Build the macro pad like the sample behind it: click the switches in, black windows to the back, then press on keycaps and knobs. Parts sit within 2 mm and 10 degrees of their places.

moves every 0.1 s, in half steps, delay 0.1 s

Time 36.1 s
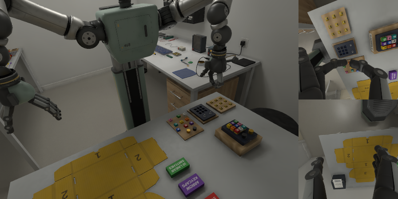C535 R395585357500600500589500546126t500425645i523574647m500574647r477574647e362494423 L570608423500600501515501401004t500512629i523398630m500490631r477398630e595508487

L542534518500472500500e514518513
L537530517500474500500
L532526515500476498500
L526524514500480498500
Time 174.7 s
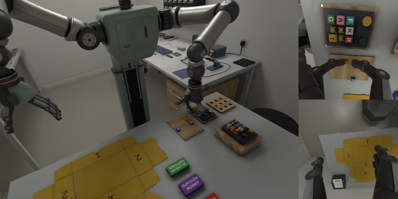C535 R394585357500600500589500546126t500425645i523574647m500574647r477574647e362495424 L542641411500600501546501411014t500517629i523398629m500485631r477399630e584537460

L489528472
L496518491
L500508500
hold
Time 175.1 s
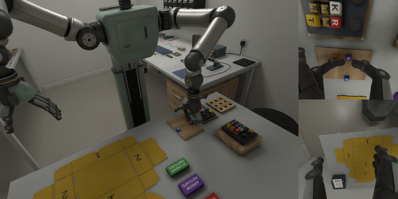C535 R395585357500600500589500546126t500425645i523574647m500574647r477574647e362495424 L540646406500600500547500412014t500517629i523398629m500485631r477397629e581540457

hold
hold
Re502492491 L500506502
L502512501
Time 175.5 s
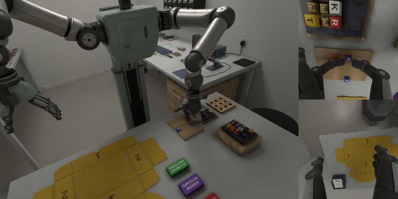C535 R395585357500600500589500546126t500425645i523574647m500574647r477574647e362495423 L540647406500600500547500412014t500517629i523398629m500485631r477397629e581540457

L503510503
hold
L500498502500500500500
hold
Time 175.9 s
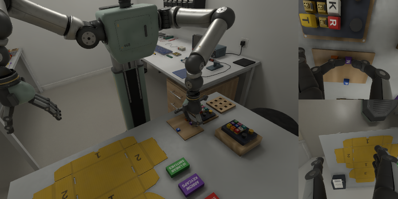C535 R395585357500600500589500546126t500425645i523574647m500574647r477574647e362494423 L540648406500600500547500412014t500517629i523398629m500485631r477397629e581541456

Lt500498500m500502500
Lt500495500m500506500
hold
Lt500495500m500506500
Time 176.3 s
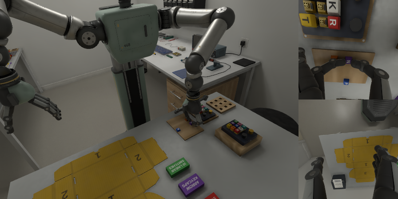C535 R395585357500600500589500546126t500425645i523574647m500574647r477574647e362494423 L540648406500600500547500412009t500514630i523398629m500487632r477397629e581541456

Lt500498498i500501501m500504497r500501501
Lt500496496i500504504m500508494r500506505
Lt500494495i500506505m500511492
L500492502i500506505r500506505
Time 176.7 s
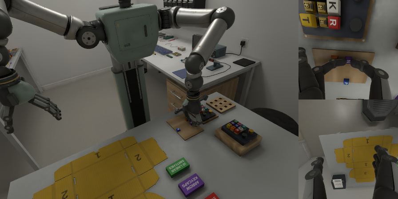C535 R395585357500600500589500546126t500425645i523574647m500574647r477574647e362494423 L540648406500600500547500412009t500515629i523399631m500488631r477400631e581541456

L500486502t500493496i500506505m500512494r500506505
L500484502i500506505r500506505
L501482506i500507505r500507505
L509472518
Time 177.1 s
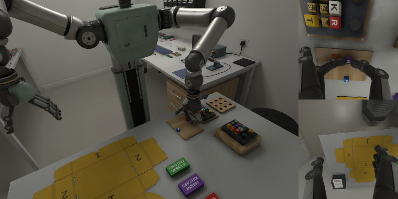C535 R395585357500600500589500546126t500425645i523574647m500574647r477574647e362494423 L540646406500600500547500412009t500515630i523407637m500488631r477407637e581539457

L519462536
L531466560i500503502r500504503
L540474579i500504502r500505503
L543486588r500503502
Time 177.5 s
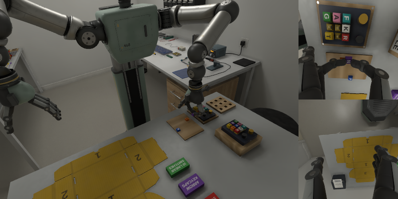C535 R395585357500600500589500546126t500425645i523574647m500574647r477574647e362494423 L546639418500600500547500412009t500515630i523413641m500488631r477413641e591535467

L541494583r500500499
L533504568i500504502r500500499e531496552
L524510548i500504502r500501500
L512512524i500504502r500505503
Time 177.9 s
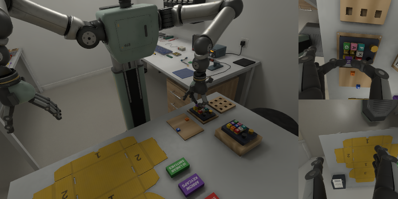C535 R395585357500600500589500546126t500425645i523574647m500574647r477574647e362494423 L553639432500600500547500412009t500515630i523417643m500488631r477415642e599534479

L504514509i500503501r500506503
L500512502
Li500503501
L500502502r500502501
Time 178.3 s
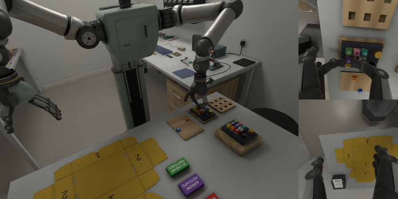C535 R395585357500600500589500546126t500425645i523574647m500574647r477574647e362494423 L554641432500600500547500412009t500515630i523421644m500488631r477421645e599535480

hold
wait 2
L500500502
L500502502
L501506504
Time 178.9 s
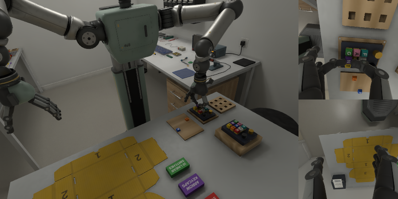C535 R395585357500600500589500546126t500425645i523574647m500574647r477574647e362494423 L554642432500600500547500412009t500515630i523422645m500488631r477422645e599536479

L501508504
hold
hold
hold
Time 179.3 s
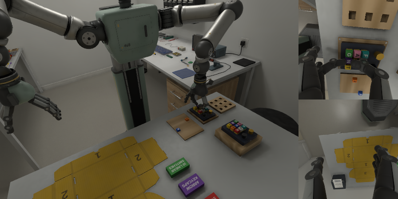C535 R395585357500600500589500546126t500425645i523574647m500574647r477574647e362494423 L554643433500600500547500412009t500515630i523422645m500488631r477422645e599536479

Lt500496498m500506497
Lt500499500m500501500
Lt500501500m500499500
hold
Lt500502500m500498500
